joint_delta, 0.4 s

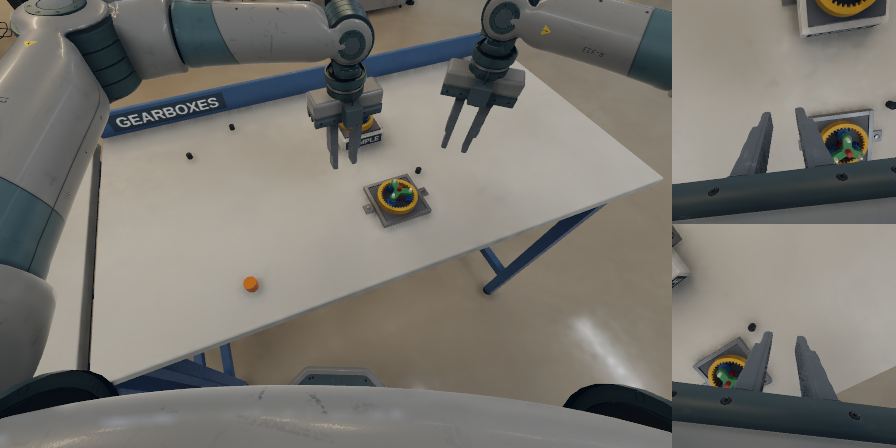R joints 89 42 -90 96 -91 90 -108, 637 -250 101, 0 0 -100, -31 -95 0, 32. L joints 90 15 -94 93 90 -86 101, 599 -4 85, 0 0 -100, 38 -92 0, 32. Torso joints 734. Base. Camera 127 0 565, 54 1 -84, 2 -100 0

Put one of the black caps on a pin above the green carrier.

R462436486479466465545500 L505631492533502503402500 B500500500
